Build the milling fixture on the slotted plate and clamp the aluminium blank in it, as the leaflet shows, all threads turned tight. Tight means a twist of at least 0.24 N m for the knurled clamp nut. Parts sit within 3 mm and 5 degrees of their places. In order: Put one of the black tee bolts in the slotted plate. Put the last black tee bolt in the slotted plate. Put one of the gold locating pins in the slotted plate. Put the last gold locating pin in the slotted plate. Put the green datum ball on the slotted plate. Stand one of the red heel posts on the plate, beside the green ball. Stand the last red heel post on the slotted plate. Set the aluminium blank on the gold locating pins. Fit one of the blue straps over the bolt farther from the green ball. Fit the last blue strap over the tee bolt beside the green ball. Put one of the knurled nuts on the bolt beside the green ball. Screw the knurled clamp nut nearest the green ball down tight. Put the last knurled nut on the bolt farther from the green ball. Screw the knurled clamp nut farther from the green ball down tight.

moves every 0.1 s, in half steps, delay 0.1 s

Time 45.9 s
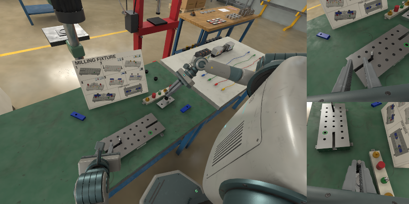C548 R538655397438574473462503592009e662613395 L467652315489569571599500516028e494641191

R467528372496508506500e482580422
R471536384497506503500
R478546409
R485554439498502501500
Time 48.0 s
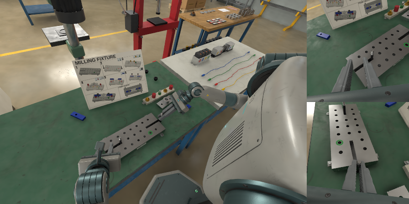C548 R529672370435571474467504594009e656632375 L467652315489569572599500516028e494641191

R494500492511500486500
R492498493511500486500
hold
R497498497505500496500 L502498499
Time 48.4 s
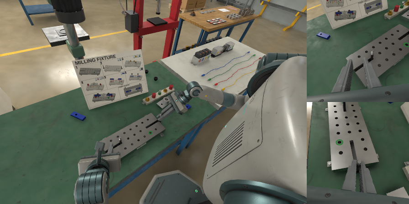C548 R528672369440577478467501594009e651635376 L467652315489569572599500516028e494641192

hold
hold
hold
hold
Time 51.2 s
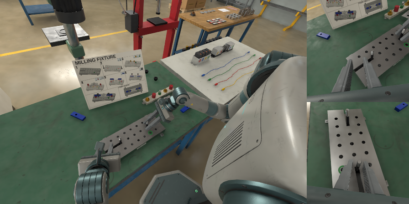C548 R510671354442579480467500594028e629648368 L467652315489569572599500516028e494641192

R502424499
R503404505498500501503
R517406532499500503500
R531424567e517468565
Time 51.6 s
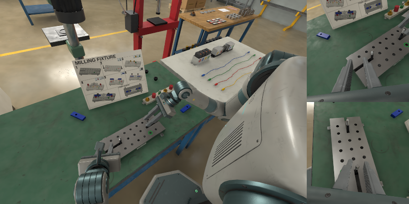C548 R510658356441578479467500594031e624647374 L467652315489569572599499516028e494641192

R548456599500500504500e560452563
R555480620498500505505
R561498628498502505500
R561506633499502507503
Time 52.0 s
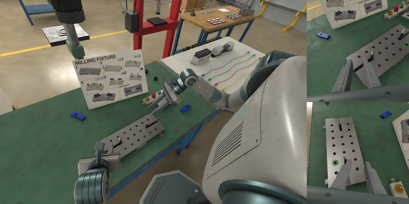C548 R518653374439577479467500594036e636638384 L468652315489569572599499516028e494641191

R561512633499502507500
R559516633499502507503e580442520
R559518633499502507500e565450516
R561518633499502507503e552458511
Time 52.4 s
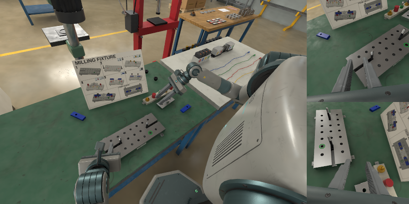C548 R528656396436574478468500595042e650628389 L467652315489569572599500516028e494641191

R561520633
R560520631500504504500
R559522627500504504500
R555520620500502504504
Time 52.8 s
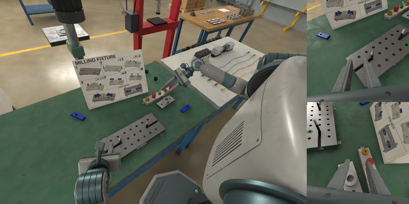C548 R537659417434572478469500595045e656622391 L468652315489569572599500516028e494641191

R549518605500502504500
R541516589500502504500
R532514569e492498510
R524510553
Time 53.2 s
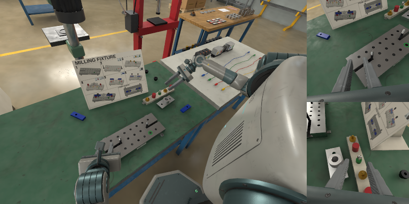C548 R544663434432570478469500595049e656619394 L468652315489569571599500516028e494641192

R516504530
hold
hold
hold
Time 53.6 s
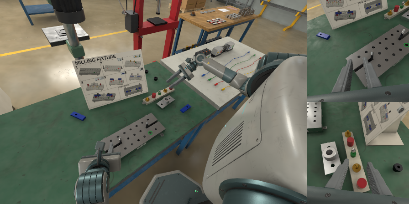C548 R546663438432570478470500595049e655619395 L468652315489569572599500516028e494641192

R501498497
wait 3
R500498496
hold
hold
R493514494
R486532493501500502495
R478548490
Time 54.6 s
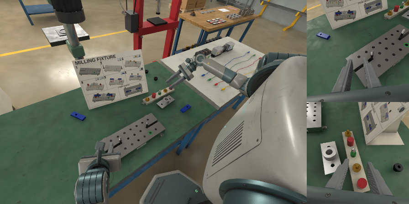C548 R545666437431570478470500595044e654620394 L468652315489569571599500516028e494641192

R476554491500500500494
R479550492
R485542491
R493526494
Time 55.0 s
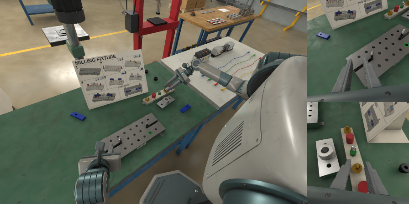C548 R542674436431569478470500595038e650624393 L467652315489569571599500516028e494641192

R497512497
hold
hold
hold
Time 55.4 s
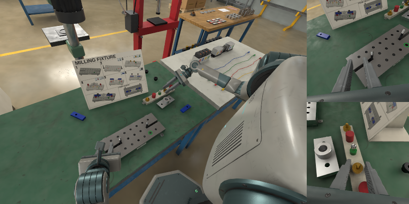C548 R541676436431570478470500595038e650625393 L468652315489569572599500516028e494641192

R501498497500500500462
hold
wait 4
R501480497
R500458496
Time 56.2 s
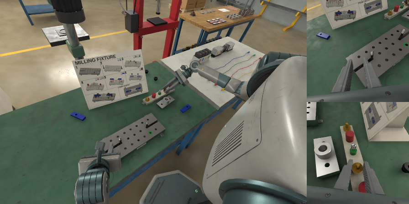C548 R541676436432570478470500595029e650625393 L468652315489569571599500516028e494641192

R496430486e513482509
R488412470501498502500
R477404445501494502500
R465406419500490500500
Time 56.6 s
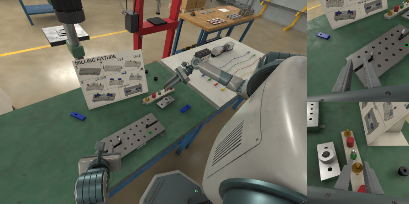C548 R540666434432570478470500595029e652621394 L468652315489569571599500516028e494641191

R456414399498488501500
R450426387498486501500
R448438378498486501500e479508507
R447446375498484501500
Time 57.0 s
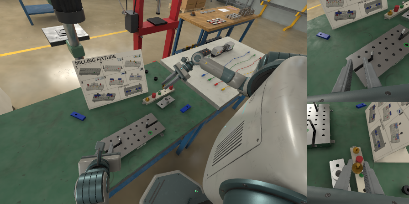C548 R533653418433570474464500593029e652619397 L468652315489569571599500516028e494641191

R445452371501484502500
R442460370501484502500
R441468368499484503500
R442474370498486501500e432538501
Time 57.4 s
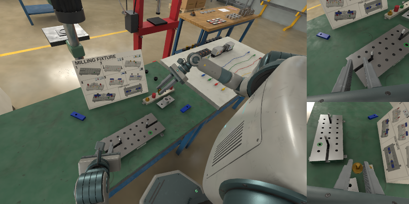C548 R524645397436570469456499590029e645623398 L468652315489569571599500516028e494641192

R443482368498486501500e422546494
R443490368500484500500e415552487
R443502368500484500500
R444514369500484500500
